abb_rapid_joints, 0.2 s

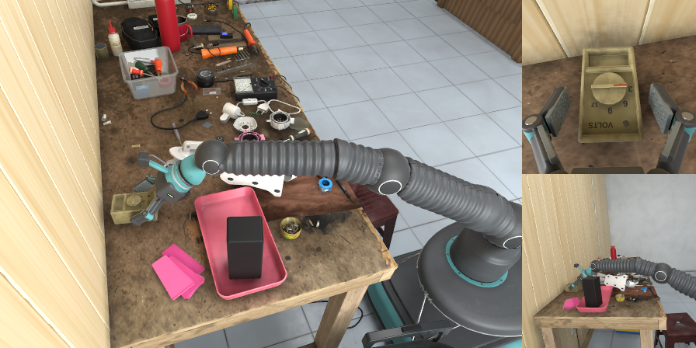R joints 18 57 34 11 36 166, 966 -259 33, 80 -14 -59, -17 -99 0, 86. Torso joints 135. Camera 879 366 765, -23 -64 -73, -95 30 3
MoveAbsJ [17.5,57.2,33.9,10.9,35.8,166.4], vmax, fine, tool0;
g_MoveTo 85.9;
Set_torso [135.1];

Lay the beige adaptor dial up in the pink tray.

MoveAbsJ [17.5,57.7,33.5,10.9,35.6,166.3], vmax, fine, tool0;
